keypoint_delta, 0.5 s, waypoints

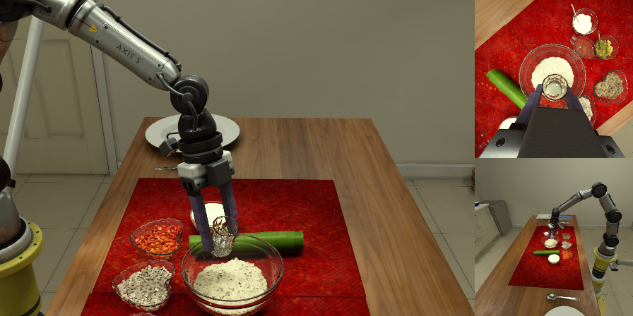R -30 491 658, 18 97 -19, -73 0 -69, 44. Camera 613, 0 46 89, 100 1 0

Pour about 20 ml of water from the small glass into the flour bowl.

R483517517537473446553473462
